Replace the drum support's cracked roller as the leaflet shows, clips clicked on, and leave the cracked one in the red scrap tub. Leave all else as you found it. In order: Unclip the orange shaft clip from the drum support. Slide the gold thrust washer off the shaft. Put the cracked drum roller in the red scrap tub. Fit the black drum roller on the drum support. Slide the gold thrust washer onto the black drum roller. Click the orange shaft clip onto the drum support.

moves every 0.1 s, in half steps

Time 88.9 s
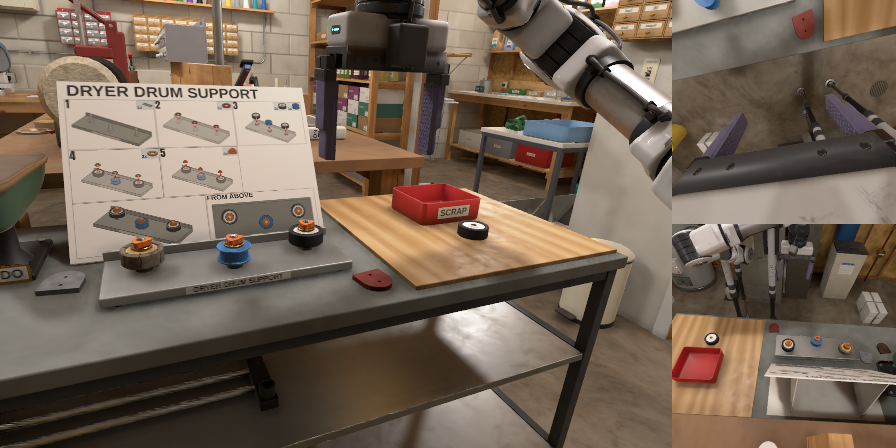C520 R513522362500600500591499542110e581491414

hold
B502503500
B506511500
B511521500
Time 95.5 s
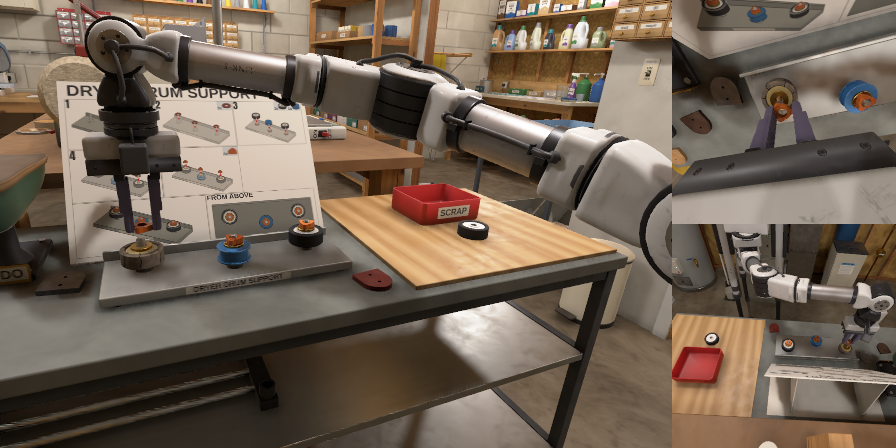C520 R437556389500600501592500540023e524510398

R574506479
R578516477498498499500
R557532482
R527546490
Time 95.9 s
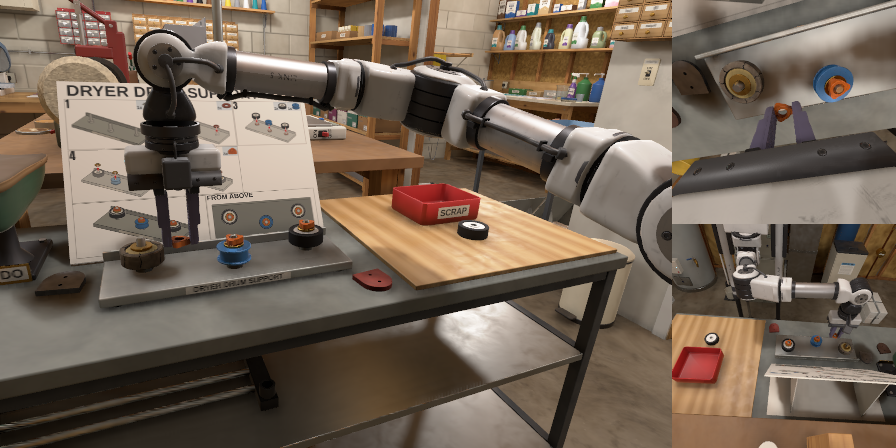C520 R450560385500600500591500541023e536511408

R507554497
R502554501
R500542500
R500530500500500500513
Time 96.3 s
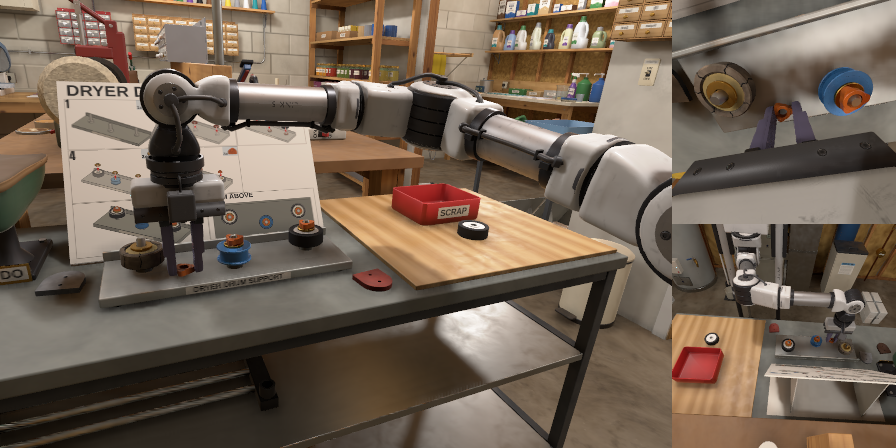C520 R450570385500600500591500540023e536516410

R500516500
hold
hold
hold
hold
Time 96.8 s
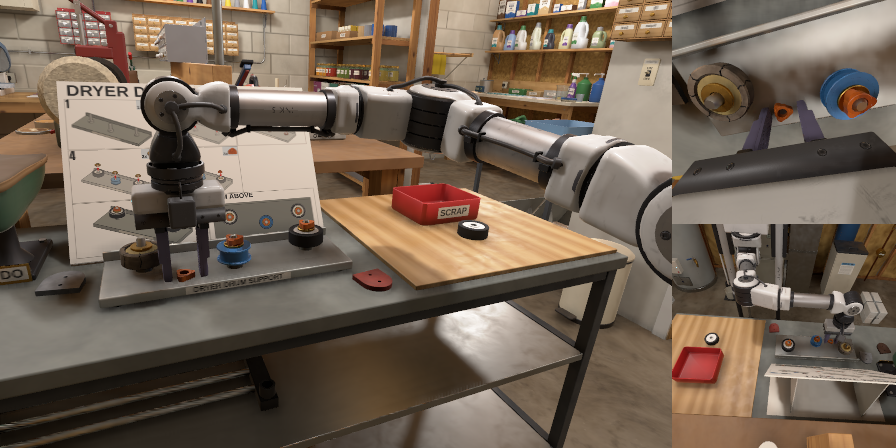C520 R451572385500600500591500541036e536517410

R500480500
R500462500
R500456500
R497460500500500500504
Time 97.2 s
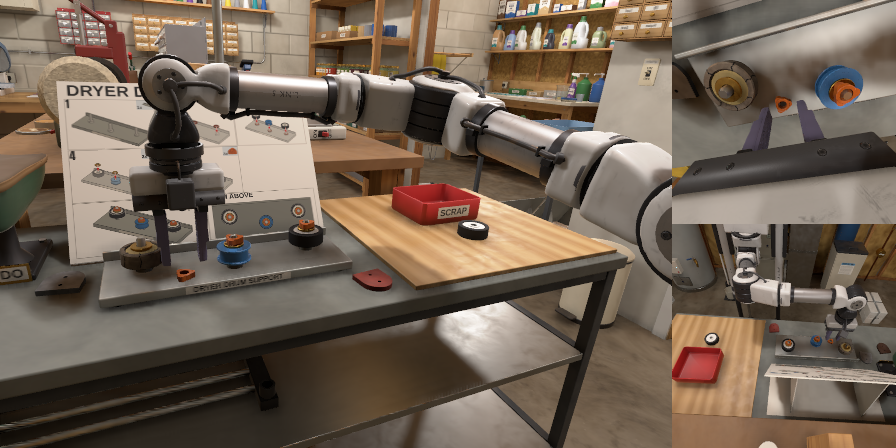C520 R451565385500600500591500541036e536514409

R478458507
R458456512
R436468518
R426482521
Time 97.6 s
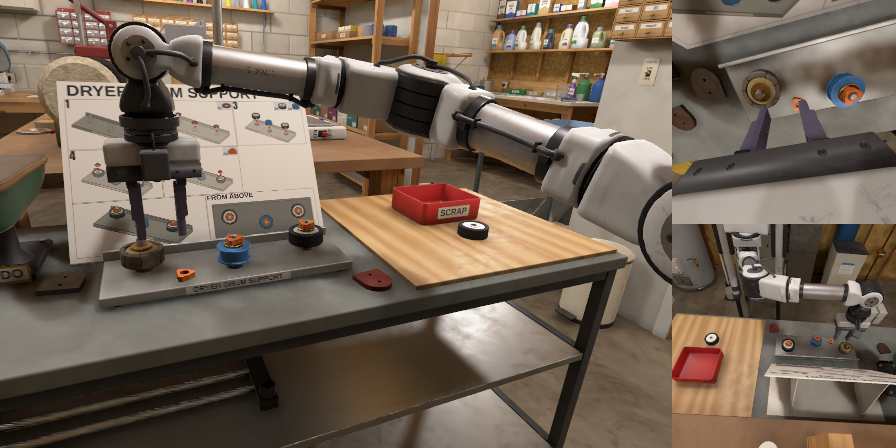C520 R441557388500600500591500541040e530510404

R438500518
R462512512
R483512507
hold
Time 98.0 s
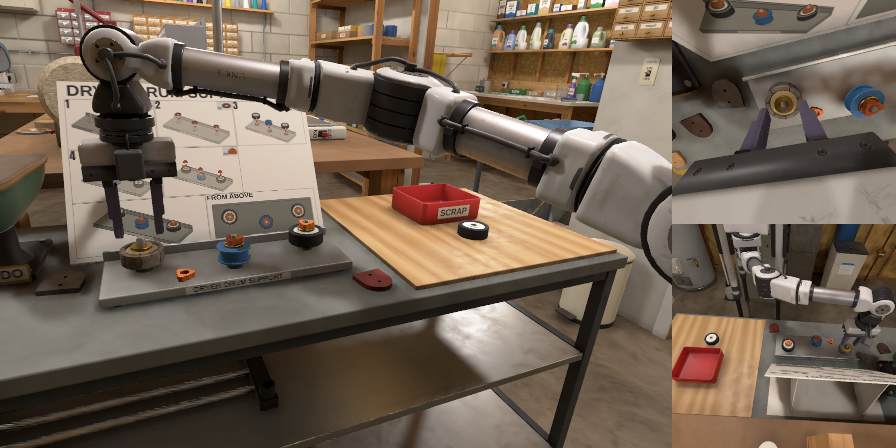C520 R433558390500600500591500540040e522512397

hold
hold
R500510500
R500520500
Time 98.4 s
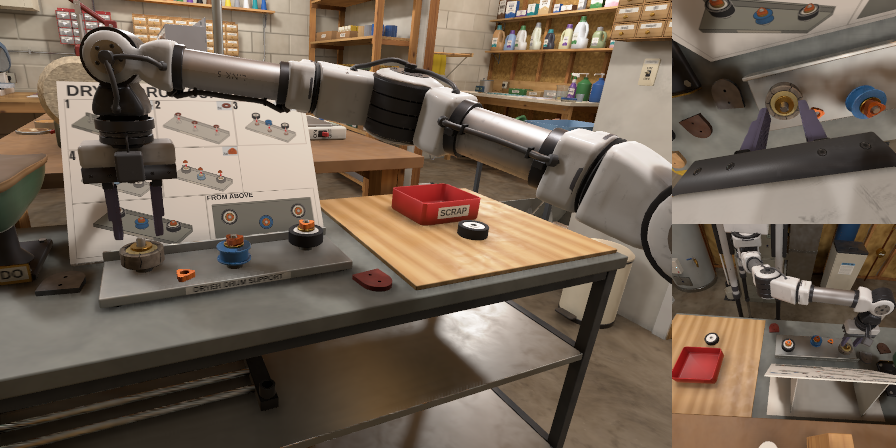C520 R433559390500600500591500541040e522512397

R500526500
R500524500
R500514500
hold
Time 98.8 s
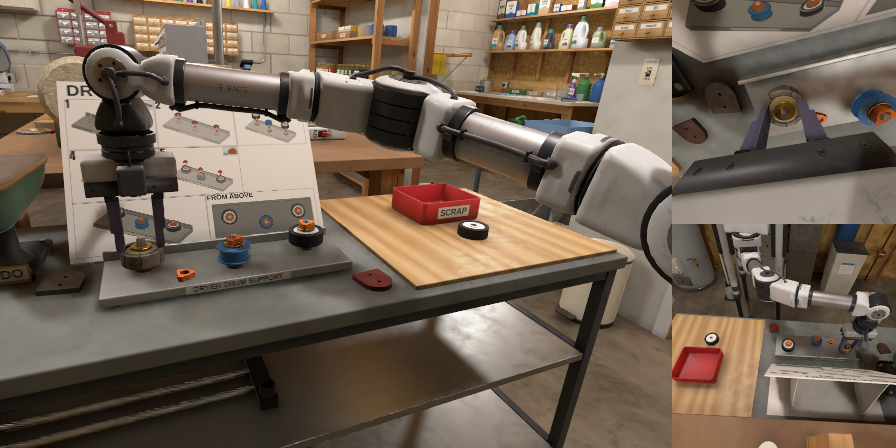C520 R433563390500600500591500541040e522514398

hold
R500500500500500500460
hold
hold
hold
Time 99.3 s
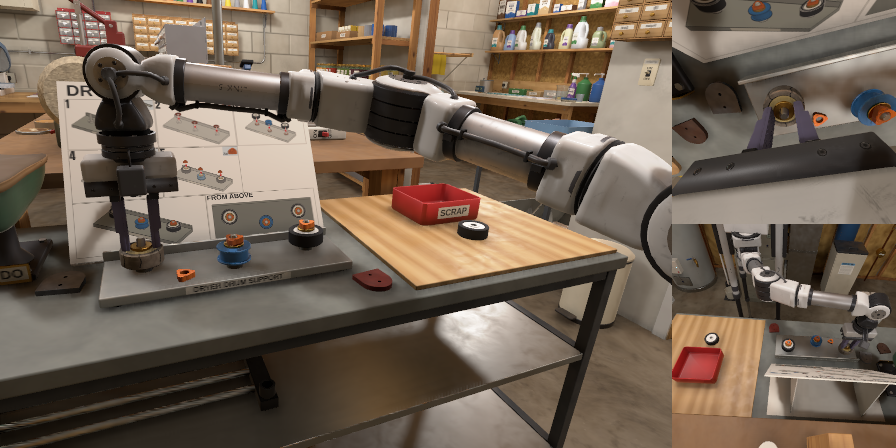C520 R434563390500600500591500541028e522514398

hold
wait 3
R500490500
R500478500
R500470500
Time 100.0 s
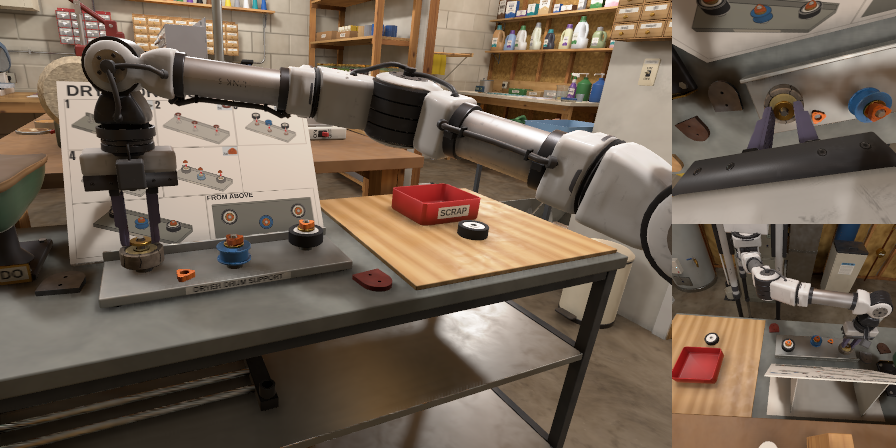C520 R434560390500600500591500541027e522513397

R502472494
R513480468
R526492442
R526514442
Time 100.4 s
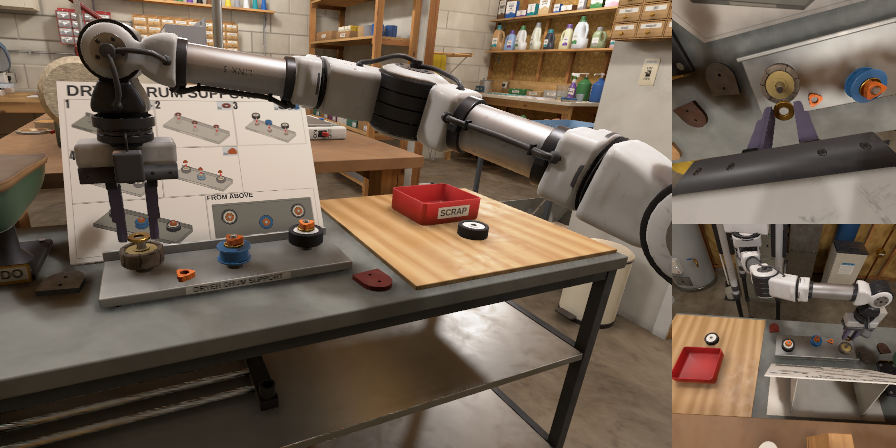C520 R437557383500600501591500541027e524510398

R519532459
R511530478
hold
hold
hold
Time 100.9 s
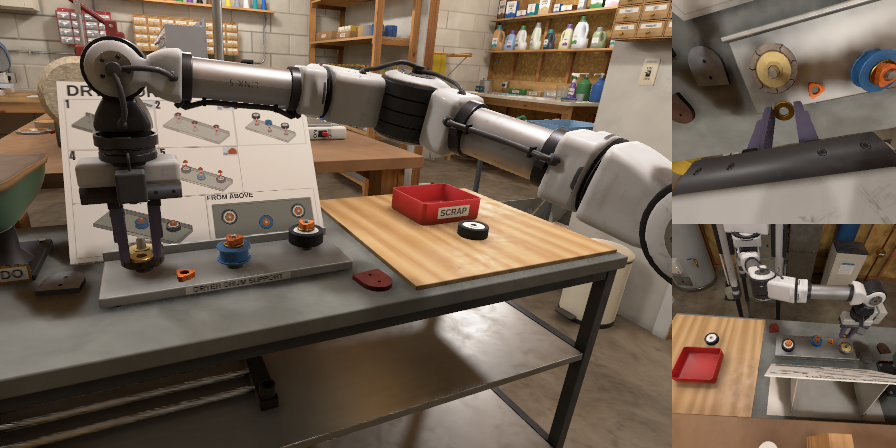C520 R439562379500600500591500541027e525512400

R500520500
R500536500
R500542500
R499532502
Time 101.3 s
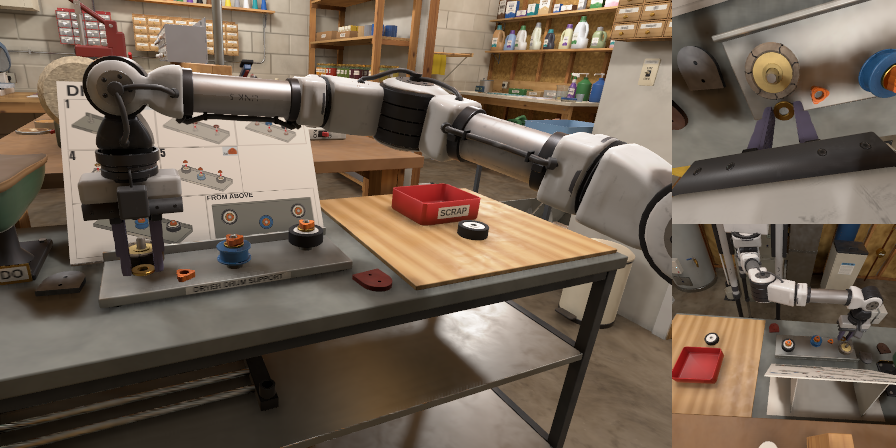C520 R439567379500600500591500541027e525515401

R500524500
R500520500500500500510
hold
R500504500
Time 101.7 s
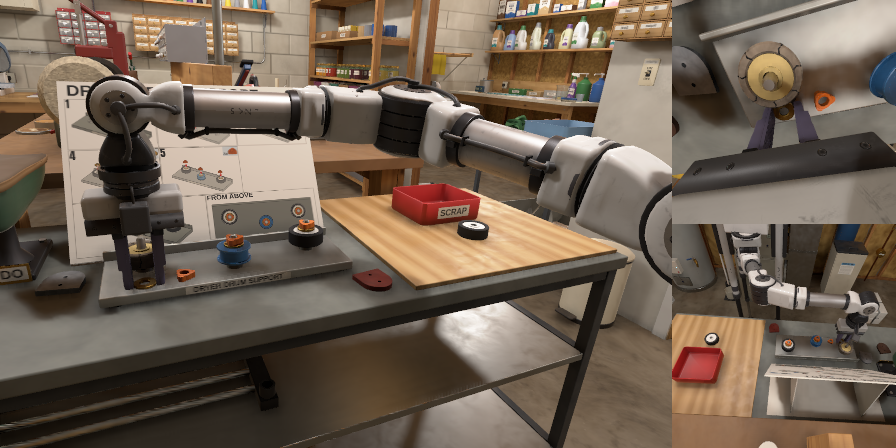C520 R439572379500600500591500540030e525517401

hold
hold
hold
R500480500
R500460500500500500538
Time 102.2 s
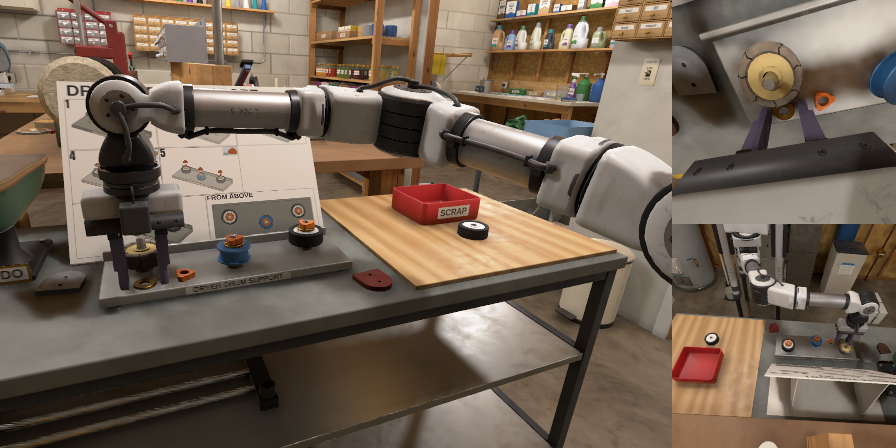C520 R439571379500600500591500540037e525516401

R498442503
R495440511
R483452537
R475474560
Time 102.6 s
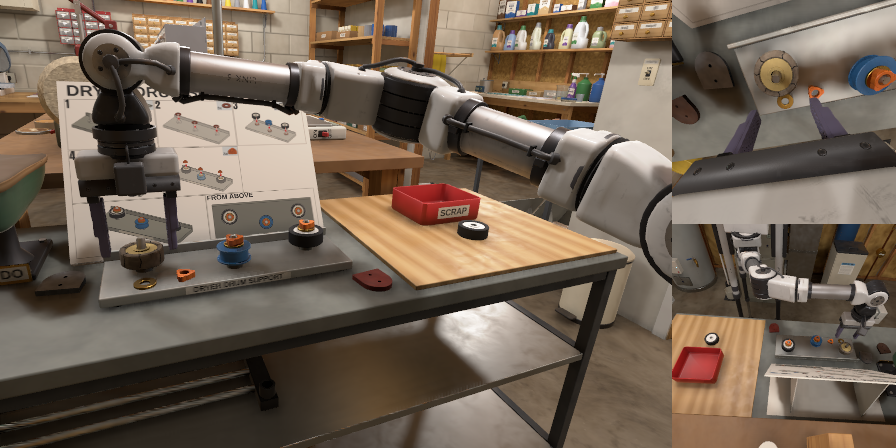C520 R437559382500600500591500541075e524511399

R475498556
R485512536
R492512514
R497506505
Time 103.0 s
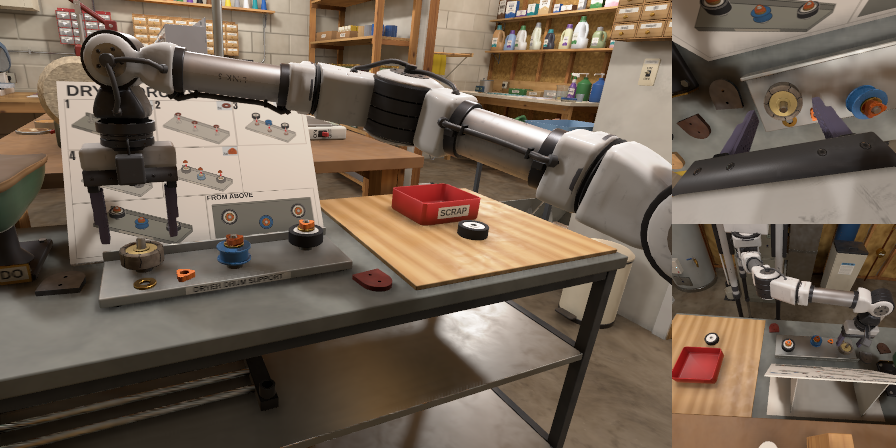C520 R434560390500600500591500541075e522512397

hold
R500500500
R500502500
R500514500
R500530500
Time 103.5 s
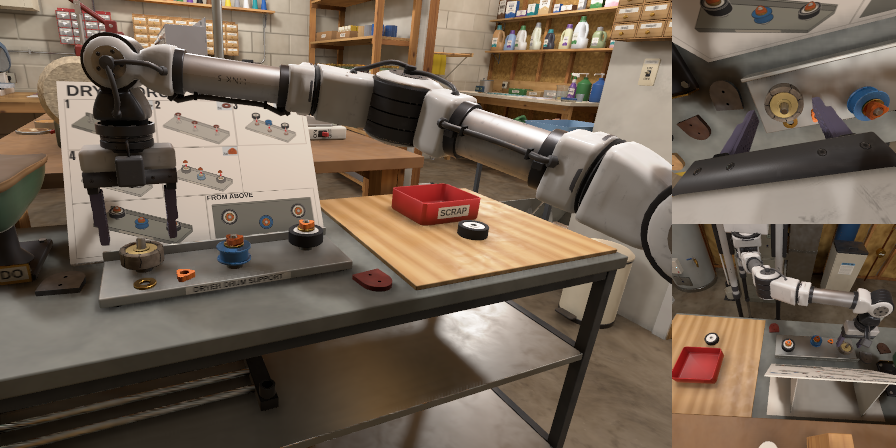C520 R433561390500600500591500541075e522513397

R500538500
R500534500
R500522500
hold
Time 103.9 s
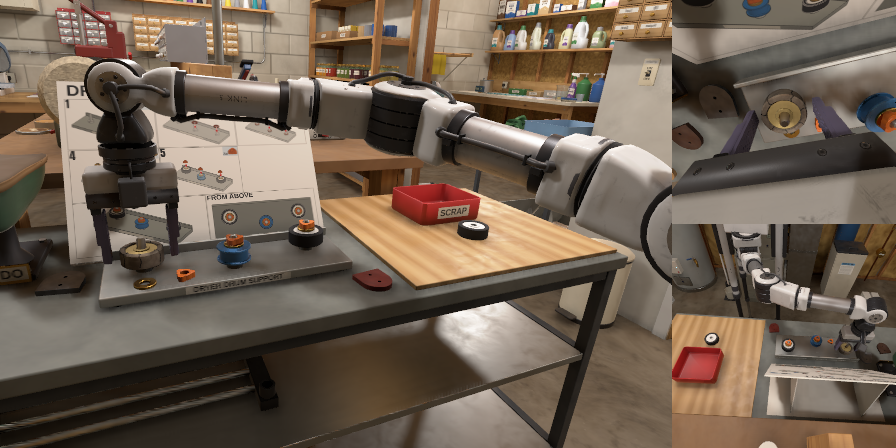C520 R433567390500600500591500540075e522516398

hold
R500498500500500500460
R500498500500500500460
R500500500500500500460
hold
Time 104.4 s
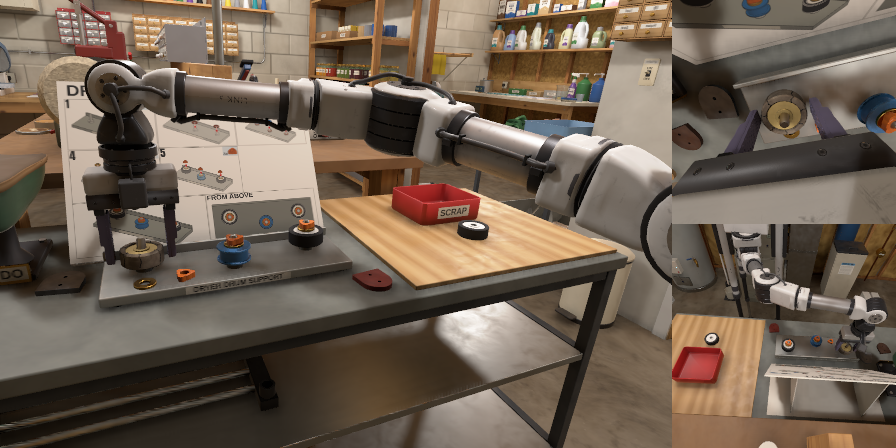C520 R433567390500600500591500540061e522516398

R500500500500500500460
R500500500500500500490
R500500500500500500490
R500500500500500500490
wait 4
R500476500
R500452500
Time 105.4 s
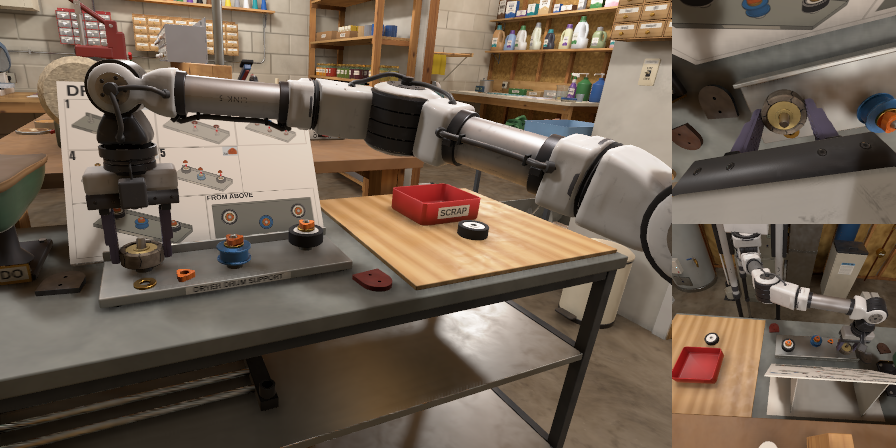C520 R433566390500600500591500540057e522515398

R501440498
R504446501
R523458516
R549470535
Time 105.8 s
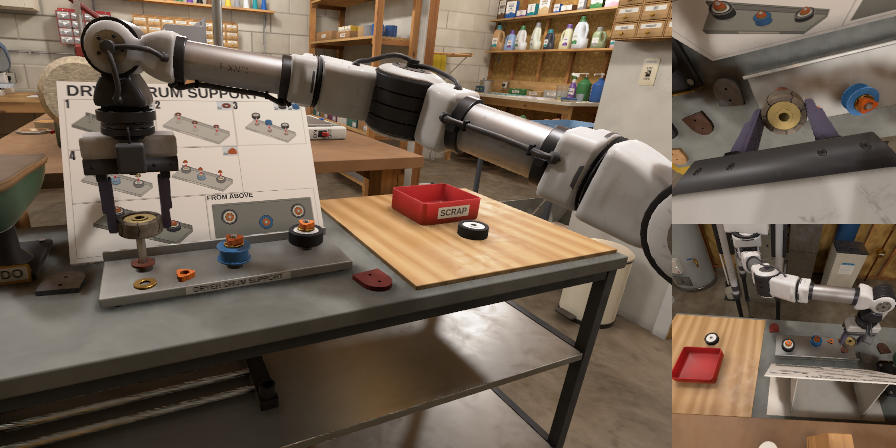C520 R435555391500600500591500541057e524510398

R573484549
R586492556
R591498559
R592498560
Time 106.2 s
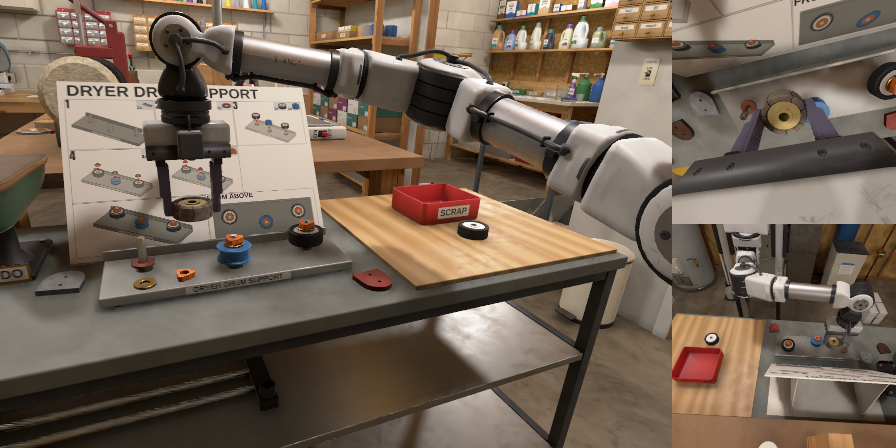C520 R452553402500600500591500540057e540508410

R592500560
R592500560
R592500560
R592498560
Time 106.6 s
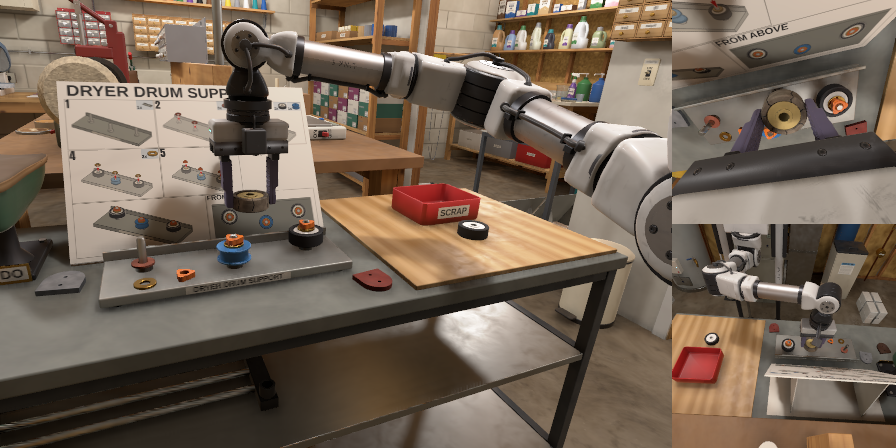C520 R471553415500600500591500541057e560508419

R592500560
R592500560
R592500560
R592500560
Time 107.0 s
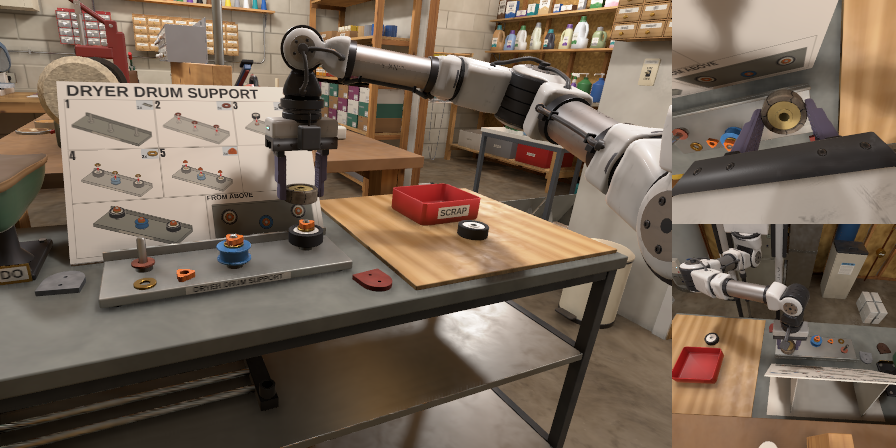C520 R490553427500600500591500541057e579509423

R591500559500500500500
R589500561
R591498562
R590498563
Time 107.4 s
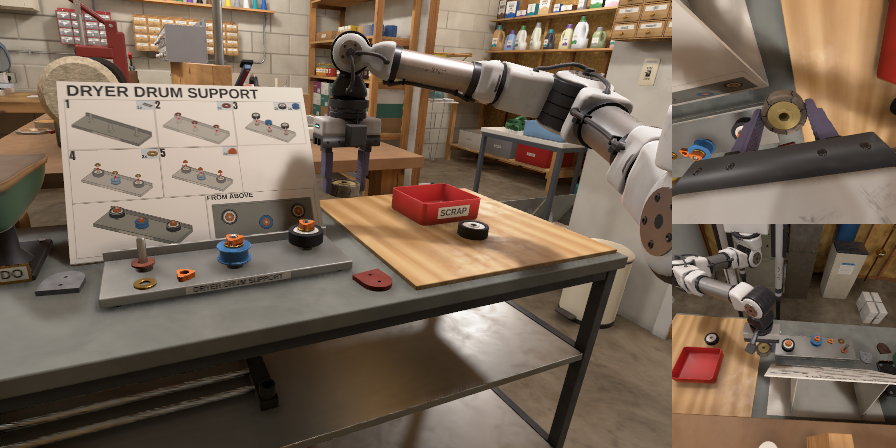C520 R509553440500600500591500541057e596510423

R589500565
R588500567
R588500567
R588500567
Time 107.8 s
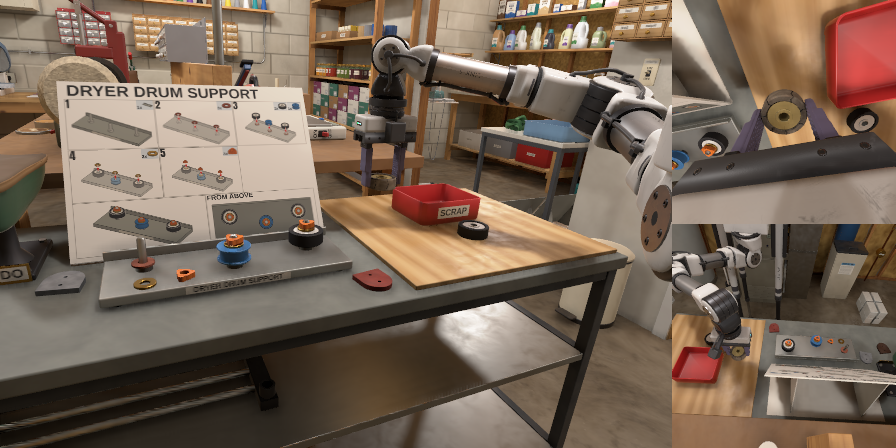C520 R528553453500600500591500541057e609511420

R588500567
R586500568
R585500567
R581500565
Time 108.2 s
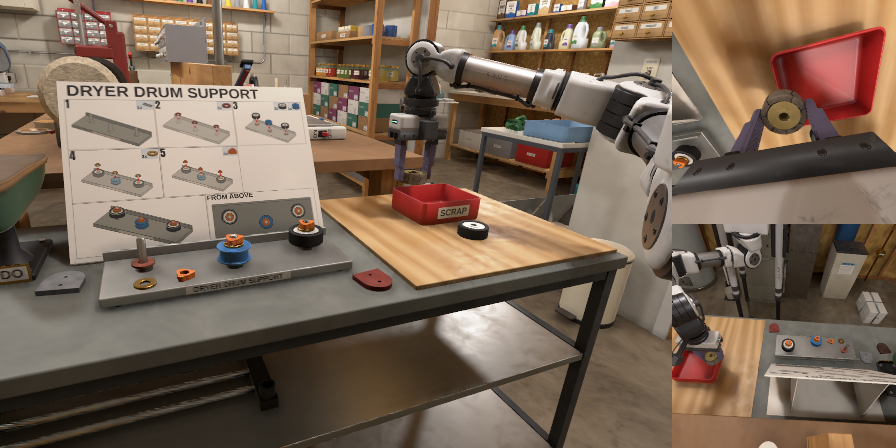C520 R546553467500600500591500541057e618513418

R568500553
R551500539
R528500522
R513500509
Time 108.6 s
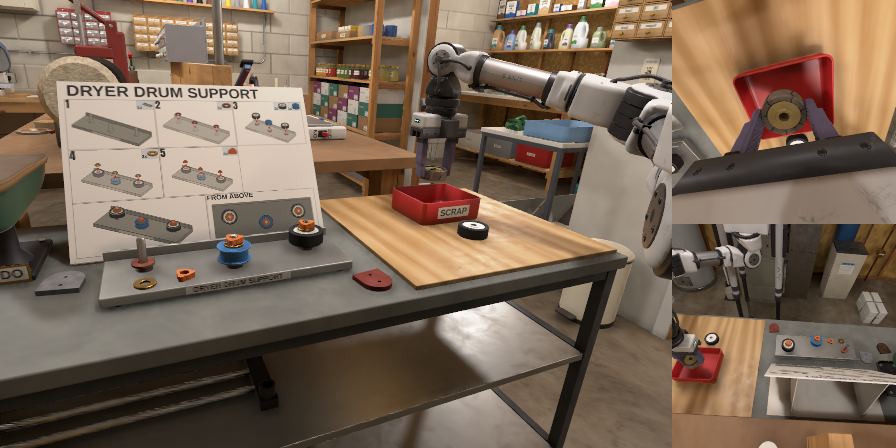C520 R557553476500600500591500540057e621513416

R503500502
hold
hold
hold
R505506489
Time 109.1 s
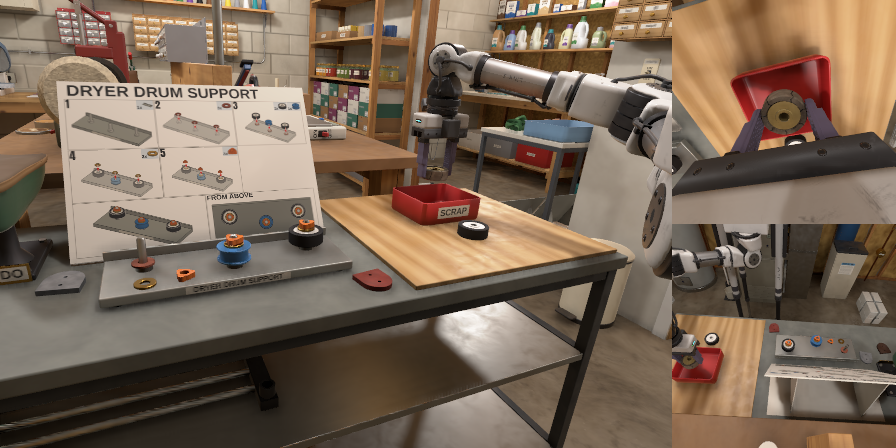C520 R557553476500600500591500541057e621513416

R512514479
R512530484
R505546493
R500558500
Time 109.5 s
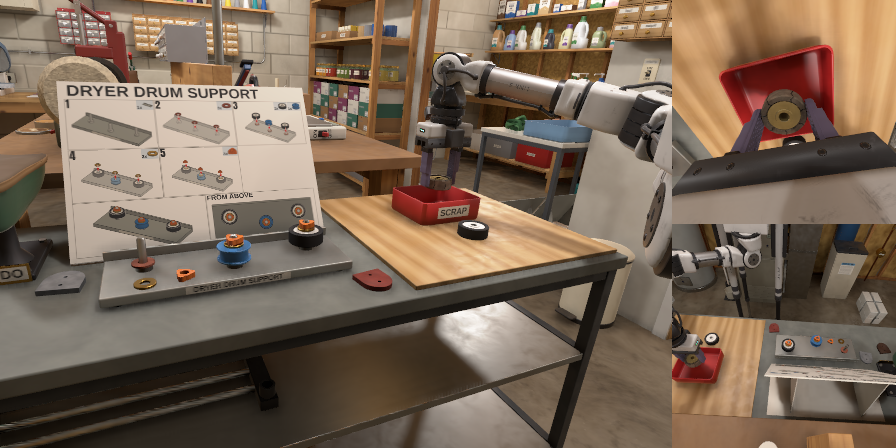C520 R559559473500600500591500541057e625516415

R500560500
R500550500
R498536499
R498526499
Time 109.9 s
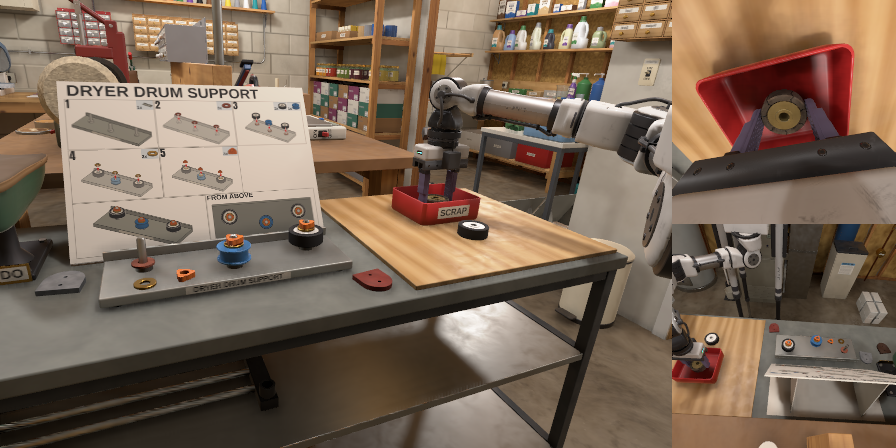C520 R559569473500600500591500540057e626521415

R500520500
R500512500
hold
R500502500
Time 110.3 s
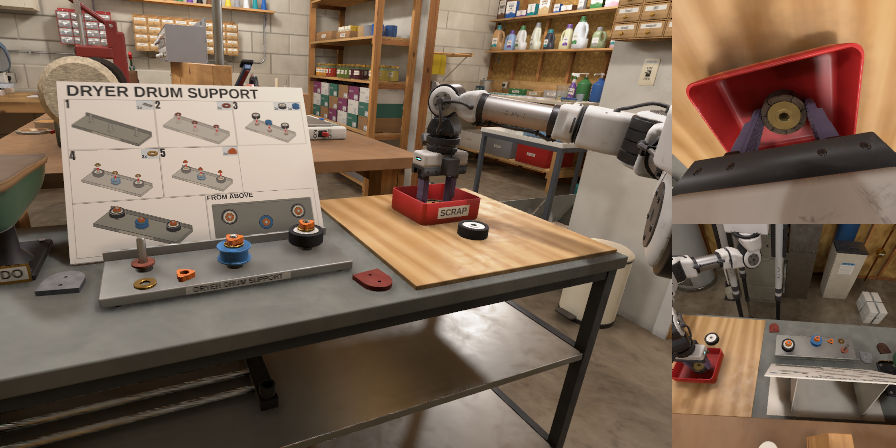C520 R559572473500600500591500541057e626522415

hold
R500502500500500500510
R500502500500500500509
hold
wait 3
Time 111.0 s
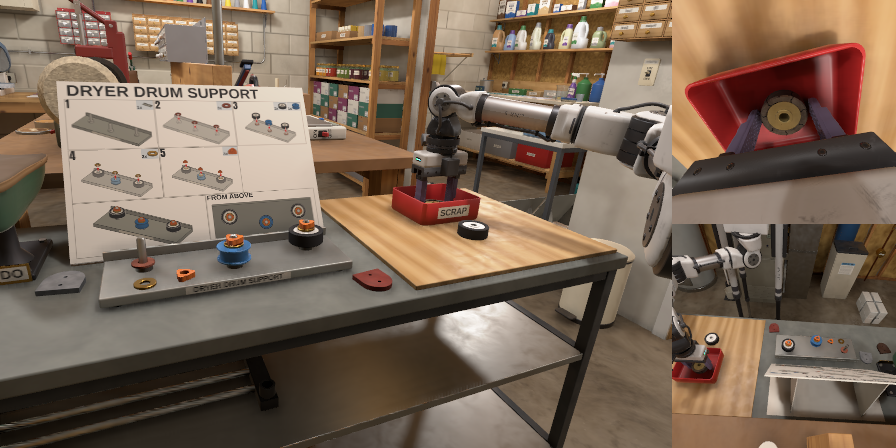C520 R559572473500600500591500541066e626523415

hold
hold
R500474500
R500450500e494480501
R500438500e496478499
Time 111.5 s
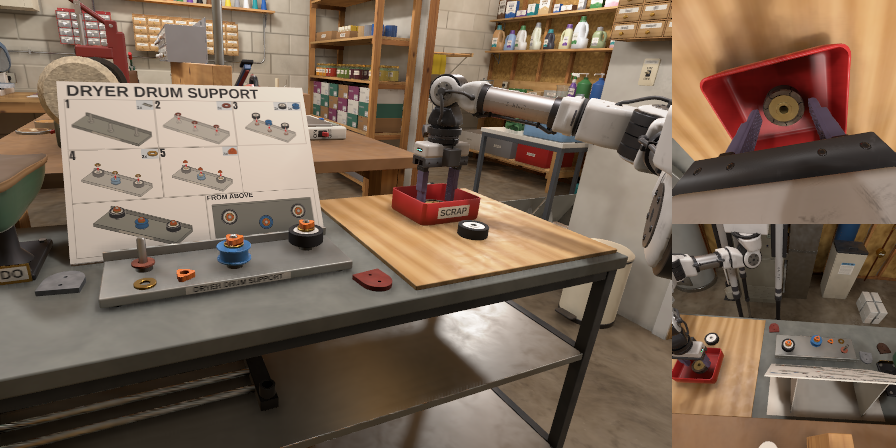C520 R559566473500600500591500540066e626520415

R502446497500500500514
R509456477
R520464451
R530478426
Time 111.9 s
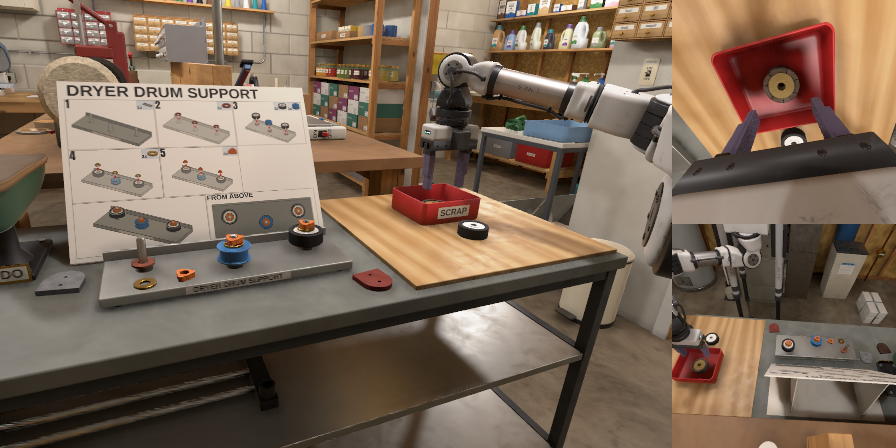C520 R562557467500600501591499541079e629516413

R536492411e572484450
R538508404e572474443
R536516408e566484444
R526532435e547506462
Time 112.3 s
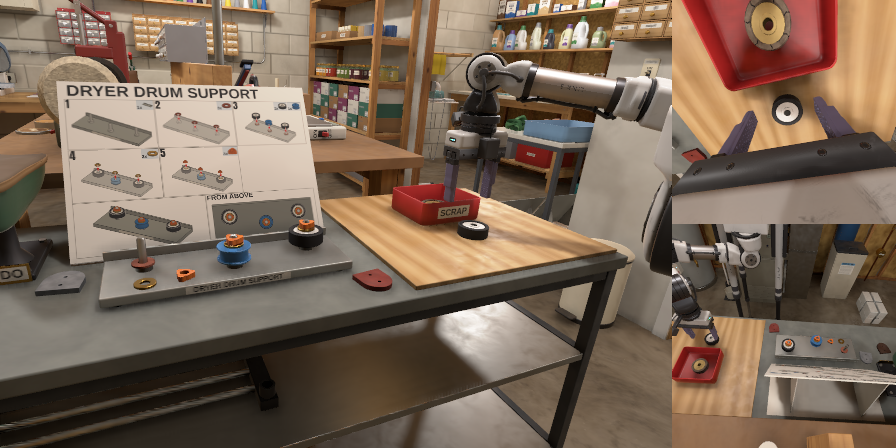C520 R569559448501600501591499540080e643513402

R513542468
R504536488
R501518496499500502500
hold
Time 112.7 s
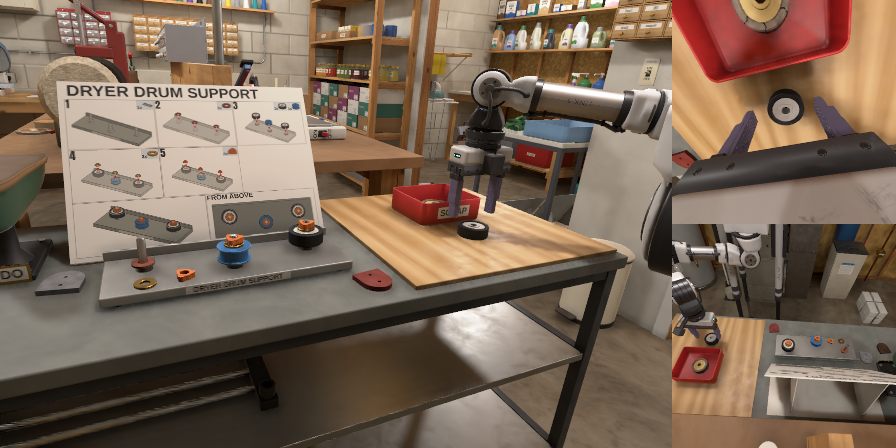C520 R570565445500600500591500540080e647516400

hold
hold
R504518491
R508536481
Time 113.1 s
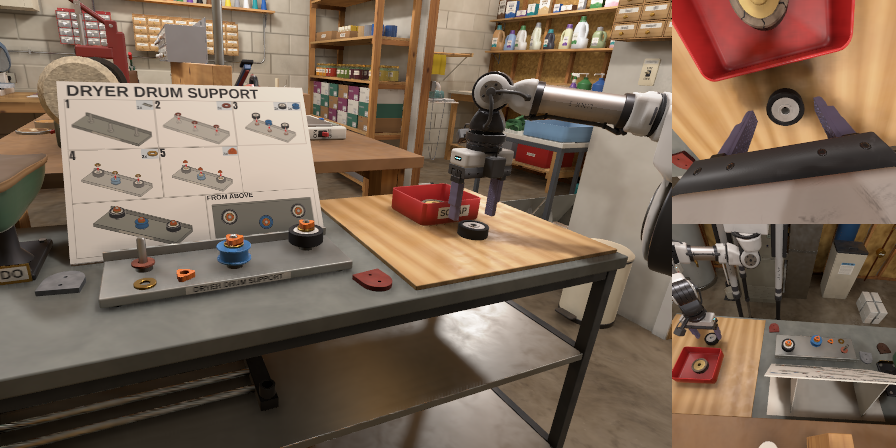C520 R571567444500600500591500540080e647516400

R508542486
R503532495
R501518498
R500508500
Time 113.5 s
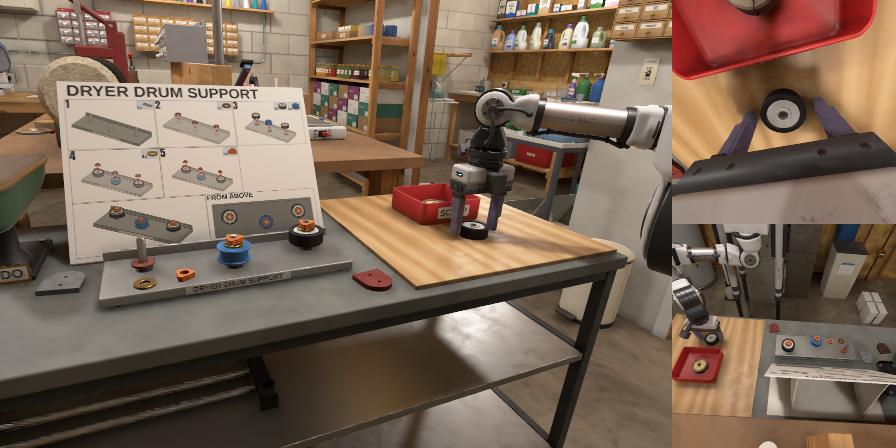C520 R572573443500600500591500540080e649520398

hold
R500500500500500500460
R500498500500500500460
R500498500500500500460
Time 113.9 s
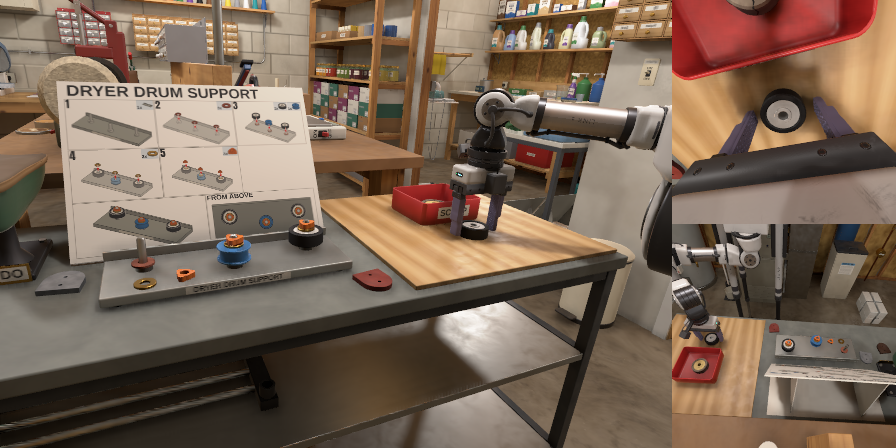C520 R572573443500600500591500540071e649520398

R500500500500500500460
R500500500500500500460
R500500500500500500490
R500500500500500500490
R500500500500500500490
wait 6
R500468500
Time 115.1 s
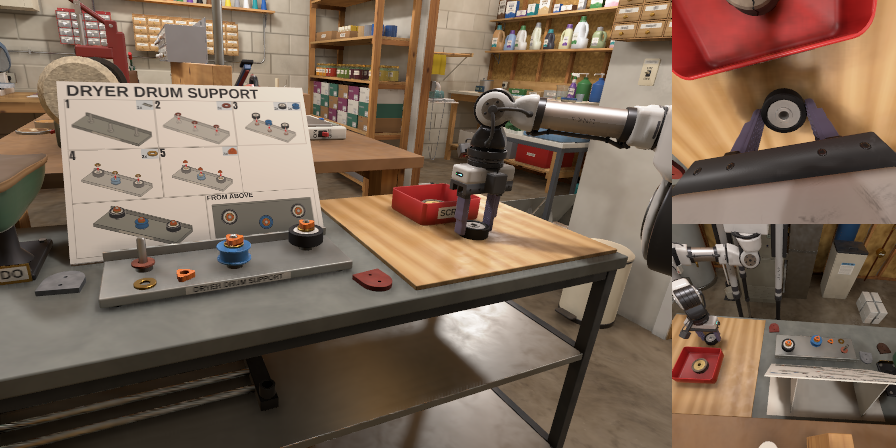C520 R572573443500600500591500540057e649520398

R500436500
R500422500
R496430499
R474442492
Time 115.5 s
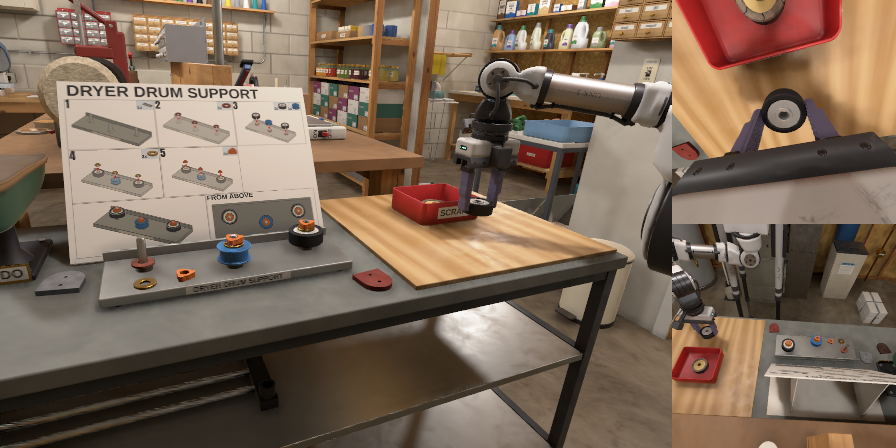C520 R571559443500600500591500540057e648513398

R447456482
R422476472
R404492466
R396500463
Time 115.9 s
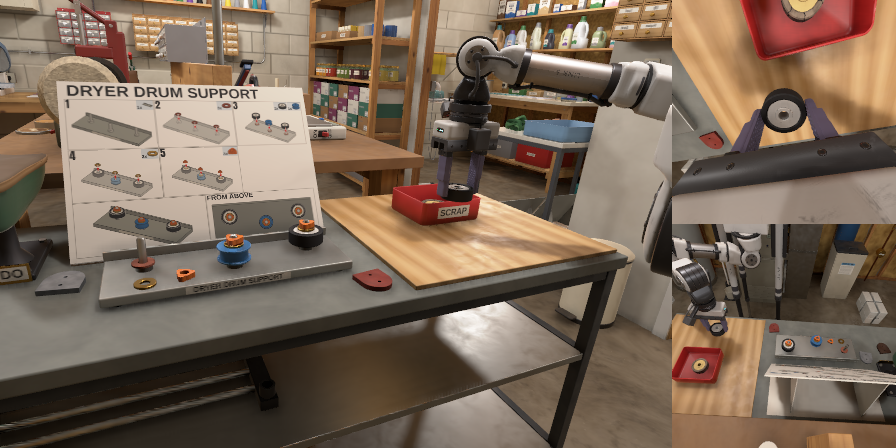C520 R557553438500600500591500540057e639508405

R394500462
R394500462
R394500462
R396500463
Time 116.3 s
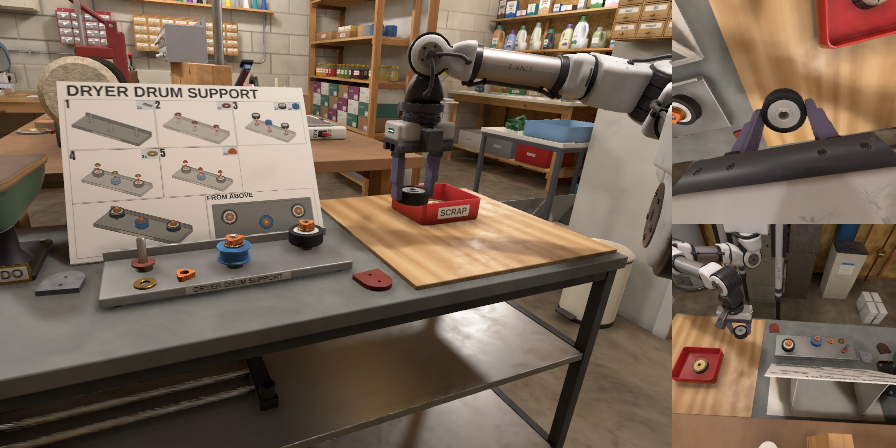C520 R535553430500600500591499540057e622505414

R396500463
R395500465
R394500462
R396500463
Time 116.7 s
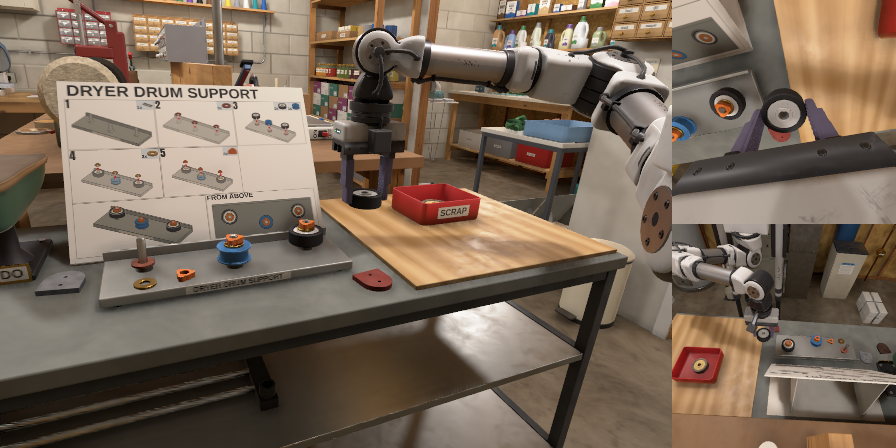C520 R513553422500600500591499540057e602503420

R396498463
R396500463
R394500462
R396500463
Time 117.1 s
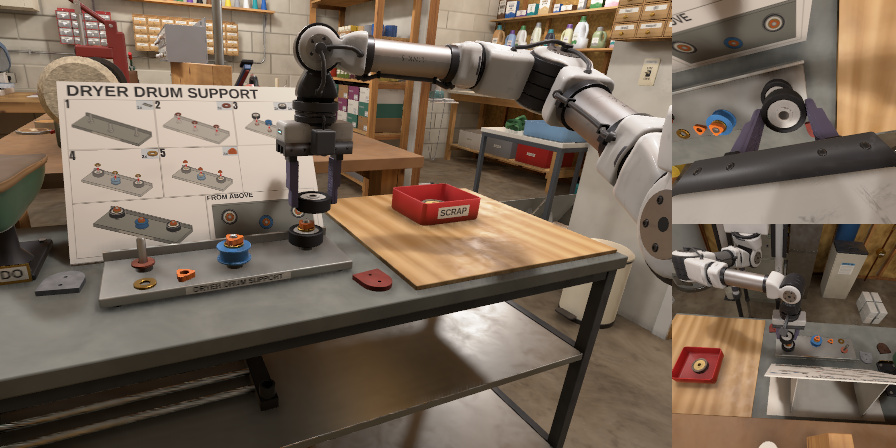C520 R491553415500600500592500540057e580502421

R396500463
R396500463
R396500463500500500500
R396500463
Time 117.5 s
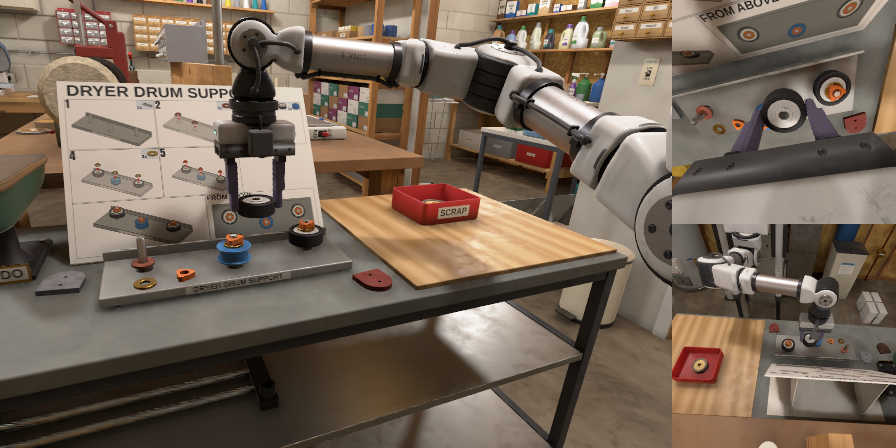C520 R469553407501600500592499540057e558502417

R396500463
R396500463
R399500466
R418500471
